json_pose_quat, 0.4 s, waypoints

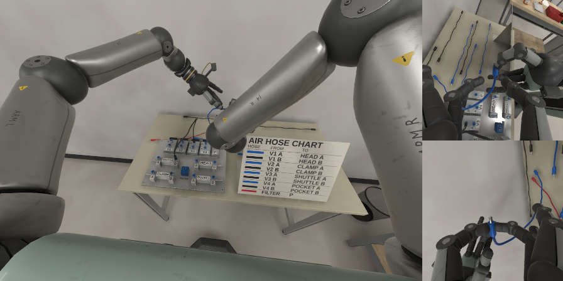R 632 -19 1177, 97 6 -25, -26 25 -93, 5, tips 0 -13 128, 23 77 145, 0 10 130, -23 78 145. L 636 23 1203, -12 -73 -67, -97 -7 25, 30, tips 0 25 145, 23 -102 129, 0 -23 146, -23 -102 129. Base. Head 6 49. Camera 128 6 1553, 65 7 -76, 10 -99 0
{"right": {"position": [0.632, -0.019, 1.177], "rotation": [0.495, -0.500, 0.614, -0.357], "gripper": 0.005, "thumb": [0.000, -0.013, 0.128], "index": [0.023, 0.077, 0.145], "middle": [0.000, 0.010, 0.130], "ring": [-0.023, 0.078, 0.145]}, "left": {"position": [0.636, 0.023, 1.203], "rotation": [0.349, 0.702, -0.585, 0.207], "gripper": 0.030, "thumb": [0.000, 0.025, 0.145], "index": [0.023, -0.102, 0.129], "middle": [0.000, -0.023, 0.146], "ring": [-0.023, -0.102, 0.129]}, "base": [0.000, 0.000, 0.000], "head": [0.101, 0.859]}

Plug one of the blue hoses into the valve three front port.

{"right": {"position": [0.637, -0.017, 1.174], "rotation": [0.494, -0.501, 0.615, -0.357], "gripper": 0.000, "thumb": [0.000, 0.000, 0.120], "index": [0.023, 0.078, 0.145], "middle": [0.000, -0.013, 0.113], "ring": [-0.023, 0.077, 0.145]}, "left": {"position": [0.641, 0.024, 1.200], "rotation": [0.350, 0.702, -0.585, 0.207]}, "base": [-0.014, -0.006, 0.000], "head": [0.102, 0.856]}
